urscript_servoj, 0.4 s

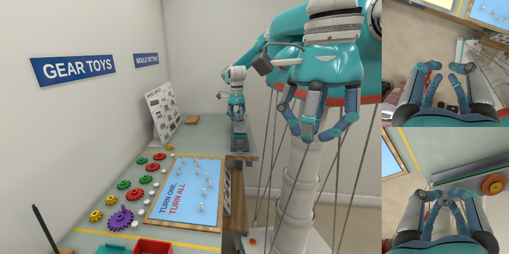R joints 35 44 -62 134 51 -101 -109, 254 -177 161, 0 0 -100, -97 -24 0, 20, tips 0 -17 123, 17 0 122, 0 17 123, -17 0 123. L joints 24 96 -19 128 -82 89 -1, 314 414 350, 1 0 -100, 72 -70 0, 21, tips 0 18 123, 18 0 123, 0 -17 123, -17 0 123. Torso joints 603. Base. Camera 510 667 477, -3 -93 -37, -100 6 -7
servoj([0.6042, 0.7606, -1.0865, 2.3470, 0.8918, -1.7682, -1.8969]) # right
rq_move(215) # right
set_thumb([0.000, -0.017, 0.123]) # right
set_index([0.017, 0.000, 0.122]) # right
set_middle([0.000, 0.017, 0.123]) # right
set_ring([-0.017, 0.000, 0.123]) # right
servoj([0.4182, 1.6838, -0.3234, 2.2394, -1.4271, 1.5476, -0.0236]) # left
rq_move(212) # left
set_thumb([0.000, 0.018, 0.123]) # left
set_index([0.018, 0.000, 0.123]) # left
set_middle([0.000, -0.017, 0.123]) # left
set_ring([-0.017, 0.000, 0.123]) # left
set_torso([0.603])
set_base([0.000, 0.000, 0.0000])

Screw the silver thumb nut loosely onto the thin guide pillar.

servoj([0.6870, 0.7284, -1.2205, 2.3636, 0.8880, -1.7364, -1.9246]) # right
rq_move(244) # right
set_thumb([0.000, 0.003, 0.111]) # right
set_index([-0.010, 0.000, 0.106]) # right
set_middle([0.000, -0.012, 0.104]) # right
set_ring([0.011, 0.000, 0.105]) # right
servoj([0.4176, 1.6841, -0.3233, 2.2387, -1.4266, 1.5470, -0.0247]) # left
rq_move(211) # left
set_thumb([0.000, 0.018, 0.122]) # left
set_middle([0.000, -0.017, 0.122]) # left
set_ring([-0.018, 0.000, 0.123]) # left
set_base([0.000, 0.000, 0.0005])
